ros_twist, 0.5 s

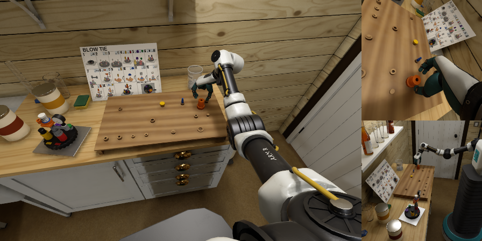R 615 -358 1024, 0 0 -100, 70 71 0, 43, tips 15 18 125, 24 76 125, 6 76 126, -10 40 66, -21 39 60. Base. Head -21 48. Camera 67 -33 1548, 62 -24 -75, -36 -93 0

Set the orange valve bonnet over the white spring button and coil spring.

twist: {linear: {x: 0.000, y: 0.001, z: -0.029}, angular: {x: 0.00, y: 0.00, z: 0.00}}
gripper: {position: 0.043}
thumb: {thumb_x: 0.000, thumb_y: 0.000, thumb_z: 0.000}
index: {index_x: 0.000, index_y: 0.000, index_z: 0.000}
middle: {middle_x: 0.000, middle_y: 0.000, middle_z: 0.000}
ring: {ring_x: 0.000, ring_y: 0.000, ring_z: 0.000}
little: {little_x: 0.000, little_y: 0.000, little_z: 0.000}
cmd_vel: {linear: {x: 0.000, y: 0.000}, angular: {z: 0.000}}
head: {pan: 0.00, tilt: 0.00}
